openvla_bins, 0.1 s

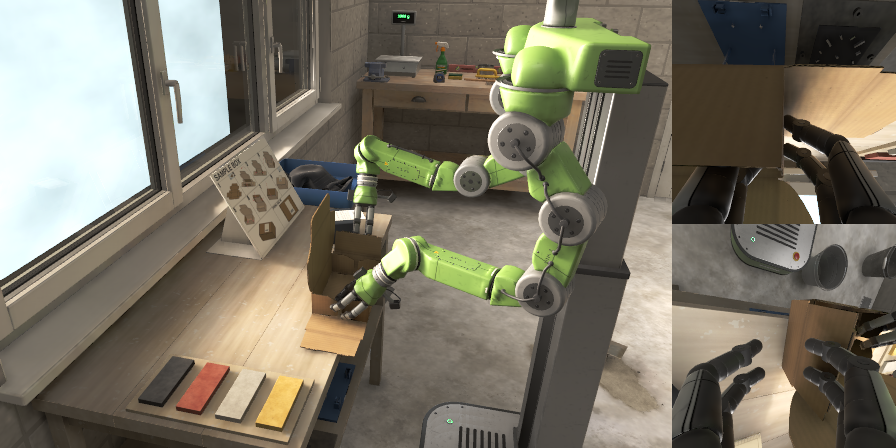R 75 37 1596, -10 99 3, -1 3 -100, 47, tips 18 -31 147, 18 31 146, -18 31 146, -18 -31 147. L 10 219 1384, -66 59 46, -24 42 -87, 0, tips 19 4 145, 18 -8 146, -18 -8 145, -18 4 146. Base. Camera 822, 0 -90 -43

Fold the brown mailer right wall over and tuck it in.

126 131 122 125 139 128 101 128 128 128 128 128 128 128 129 128 128 128 128 128 128 128 128 128 128 0 128 128 128 128 128 127 128 128 128 128 128 128 128 128 128
